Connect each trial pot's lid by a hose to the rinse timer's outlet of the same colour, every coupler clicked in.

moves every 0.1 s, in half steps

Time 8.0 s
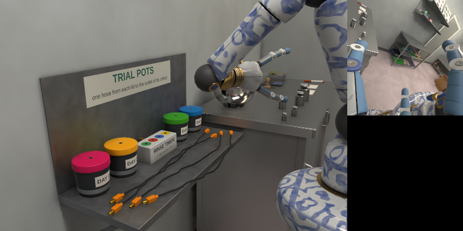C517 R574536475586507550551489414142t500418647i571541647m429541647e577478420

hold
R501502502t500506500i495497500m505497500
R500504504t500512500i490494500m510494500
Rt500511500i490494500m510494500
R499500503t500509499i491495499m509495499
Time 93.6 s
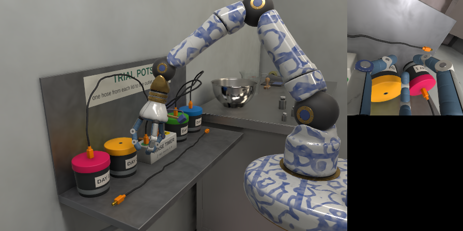C517 R474590459476593474433464435036t500474647i523513647m478513646e560488479

R470524430459538499500
R469528433459536499500
R466532436458536498500
R465538441457536496500
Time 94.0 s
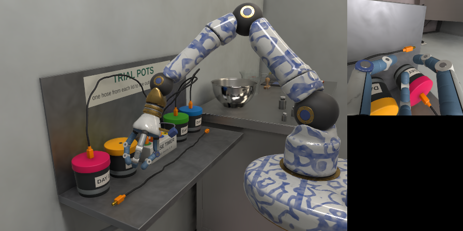C517 R467595445468584455419452467036t500474647i523513647m478513646e554495485

R465544451458536491500
R468548463457536489500
R474546478459534489500
R484542492461534488500
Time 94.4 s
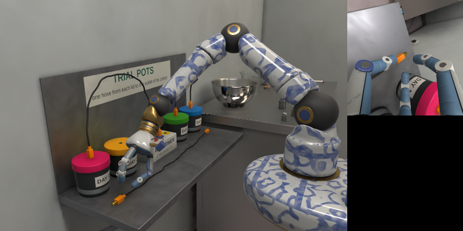C517 R461604438462571441411455503036t500474647i523513647m478513646e548508495

R491532499468528489500
R494520502475520491500
R498508501487510494500
R501502502
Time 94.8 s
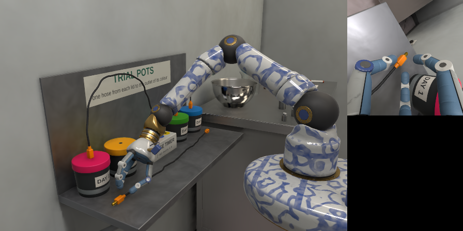C517 R460608438458565436410462520036t500474647i523513647m478513646e548518502

hold
hold
R490504491t500502500i499499500m501499500
R480510482500502500500t500504499i494497498m505497499
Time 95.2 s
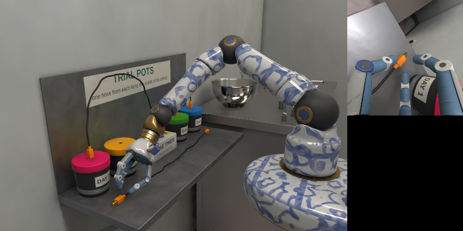C517 R459608437458565436410462520034t500475647i522512647m478513646e547518502

R481520484500504500500t500501500i499500500m501499500
R491526493499506503500
R497524499499506503500
R500516500500504500500t500502500i498499500m501499500
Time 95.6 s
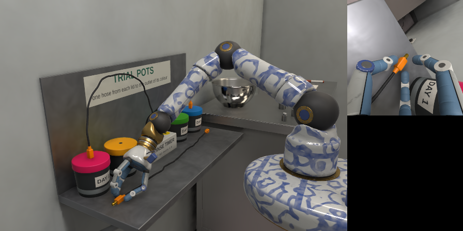C517 R457613435455564437411461524032t500476646i521512646m479512646e544523502

R500510500t500508500i493496500m507496500
Rt500512500i490494500m509495500
R500504500t500501499i498499499m502499499
Rt500506497i491495496m508495496
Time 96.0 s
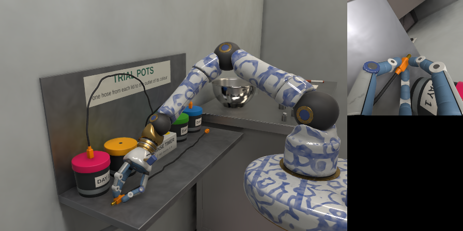C517 R457614435456564438411462524018t500483646i514508646m485509646e544524502

R500502500t500511494i486492491m515491491
Rt500515493i482489489m518489489
Ri488493492m515488490
Rt500511495i494496497m512489492
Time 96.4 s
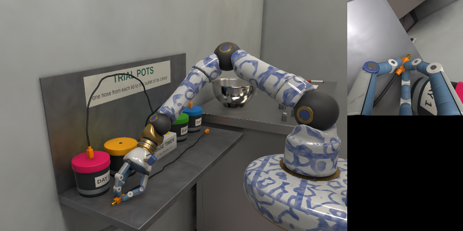C517 R457614435455564437411462524007t500486645i505503641m488509645e544524502

Rt500512494i494496497m514487491
Rt500513494m515487490
R500498500t500513493i493496496m515486489
R500490500
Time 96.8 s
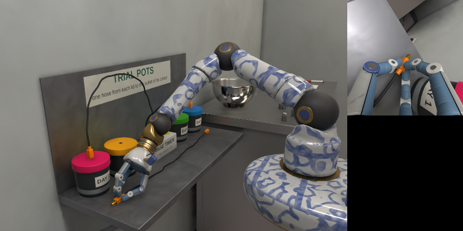C517 R457614435456564437411462524007t500486645i505503641m488509645e544524502

R500476500504498505500t500511494i496498498m512487491
R503458501513494510500t500509496i500500501m509488494
R502442504524486516500
R502430506535480523500m509488493
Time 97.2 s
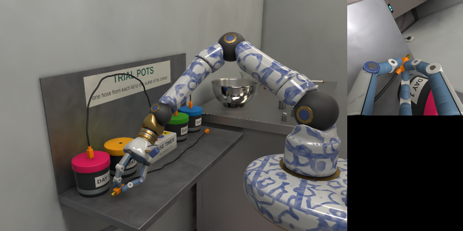C517 R457605436454567442413452513008t500485646i505503642m488508646e546516499

R503426512543478526500i499499499m509488493
R505426517545476525500
R505428522548476522500
R505430528549478519500
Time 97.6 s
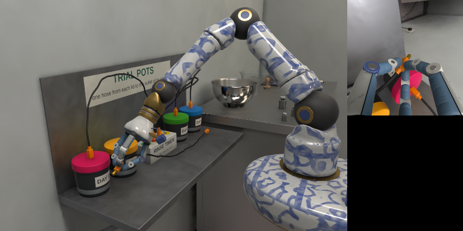C517 R458590440449575458424438480008t500485646i505503642m487508645e553497488

R505434535549478515500t500512494i498498499m510486492
R508440542550478512500t500513493i496497497m512485490
R507446549553478509500t500515492i494496496m514484489
R507454553552478507500
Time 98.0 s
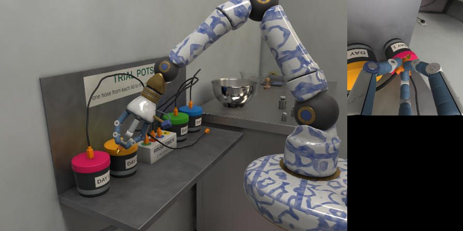C517 R459578450448582479435445447007t500485646i504502641m487507645e561484472

R502462559553476502500i496497498
R500470565552476501500i497498498
R495480569553476498500
R494492569552474494500
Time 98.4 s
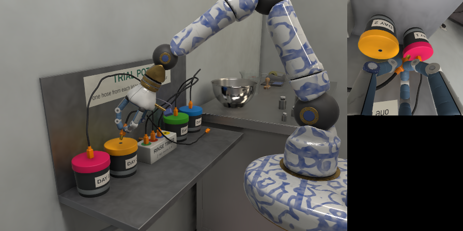C517 R459573464449586501448470420007t500485646i504502641m487507645e563480463

R486502566551474492500t499516491i498499499m514484488
R481512559548472491500
R478518548547470488500
R479520534546468486500
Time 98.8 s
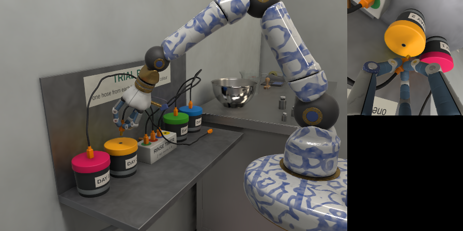C517 R455575476453586520466503406006t500485646i504502641m487507645e558482462

R480518521540470486500
R487512512530476488500t499515492i499499500m514483488
R492506507520484492500
hold
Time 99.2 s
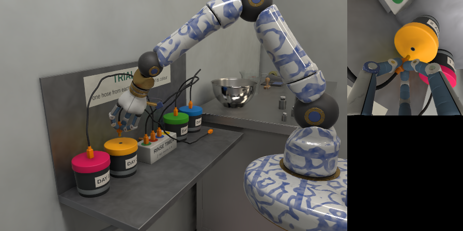C517 R453577479455585529482523404007t500485646i504502641m487507645e553484460

hold
hold
Rt499515491i500499500m513483488
R501502497
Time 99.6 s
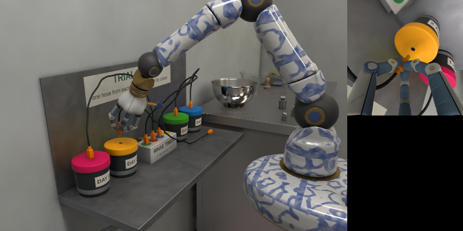C517 R453577479455585529482524405007t500485646i504502641m487506645e552485460

R503510497502500499500
R505522496506500500500
R504526498508500499500
R501522497508500499500
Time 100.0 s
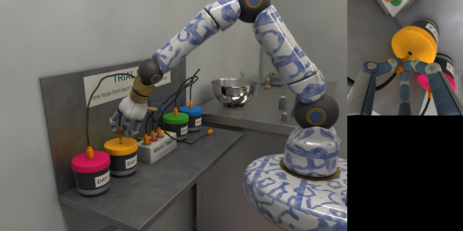C517 R454582478456583533482527406007t500485645i504501641m487506645e551485458

R499516498506500500500t499515492i500501500m513483489
R497512499
R497512499t499515492
R498512501t499515492
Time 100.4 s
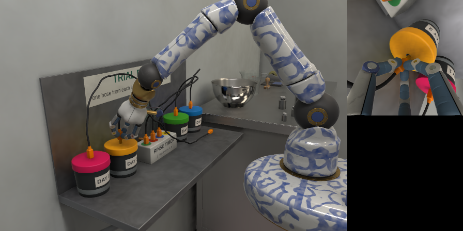C517 R453584478455583535482530406008t500484646i505502641m487506645e549486457

R500516500t499516492m514484489
R500520500t499515492i492496494m514487490
hold
R500508500t499516492i498499499m514486490
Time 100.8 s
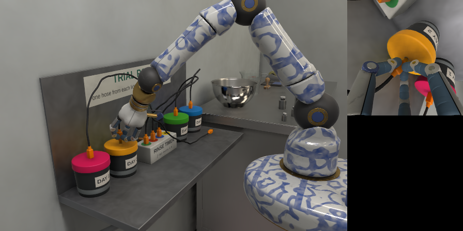C517 R453586478456583535482530406006t500484646i501501639m486505645e547487456

Rt499516492i501500501m515485489
Rt499516492
Rt499519489i499499499m517484487
R498508501t499523487i494496496m522482483
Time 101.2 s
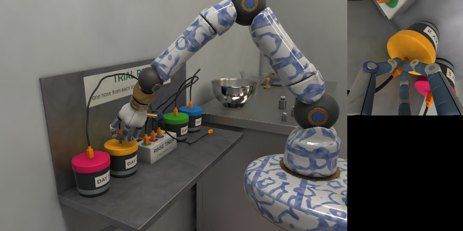C517 R453586479456583535482530406006t500484645i502501639m486505645e547487456

R498512501t499523486i493495495m522482482
R498512501t499523486
Rt499522487m522481482
Rt499521488
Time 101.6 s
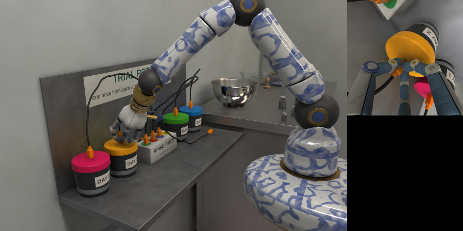C517 R453588479456583535482530406005t500485645i502501639m487506645e547487456

Rt499521488
Rt499518490i494495496m520485486
R499502498499500498500t500508496i498498498m509493495
R499500498497500497500t500499500i501500500m499500500
R498498501492500490500t500499500i501501500m499500500
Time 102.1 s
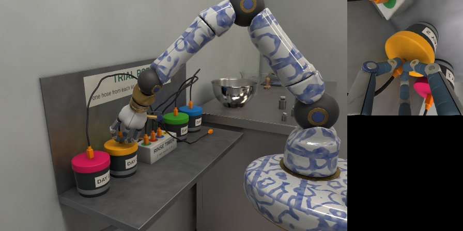C517 R453588478456583534482529406007t500484645i502501639m486507645e547488457

R497494503486500482500t500499500i502502501m498500500
R497486503483502479500t500499500i503502501m498500500
R497478503480502478500t500496500i505503501m496502500
R497472503480500478500t500493500i511506504m495503500
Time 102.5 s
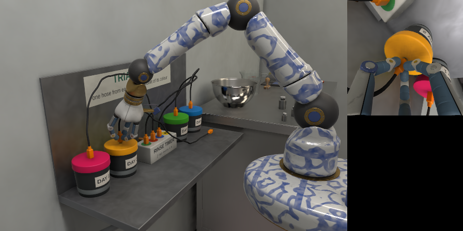C517 R453585478469592525485521403013t500481646i505503640m483508645e545491465

R495472504480500478500i513507505
R491474506482500477500t500495501i511506505m498503501
R490478508482500477500t500499501i505503504m500501501
R490488508488500486500t500503501i499500502m503499501
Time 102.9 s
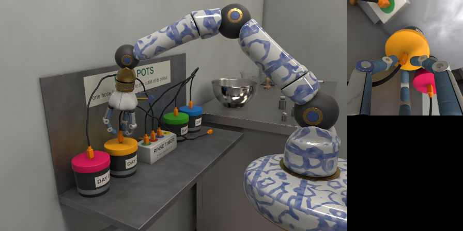C517 R452580479485598512487510401030t500475646i518510646m480511646e541497471

R490496508t500505500m504498500
Rt500505500i496498500m504498500
R497500503500500500500t500505500i496497500m504498500
Rt500505500i496497500m504498500
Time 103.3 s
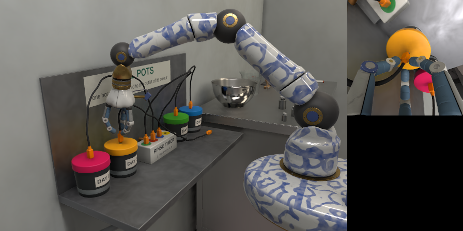C517 R451580480487599509487508401019t500482647i514508647m484509647e539499472

R500500500t500505500i495497500m504498500
Rt500505500i495497500m504498500
Rt500505500i495497500m504497500
Rt500500499i495497500m504497500
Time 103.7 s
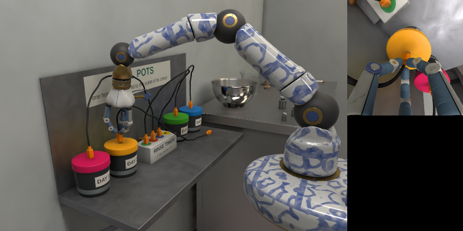C517 R451580480487599509487508401008t500488647i509505647m488507647e539499472

Rt500499500i495497500m505497500
Rt500504498i495497497m505497497
Rt500518491i481490485m519489486
Rt500529482i469483470m531482472
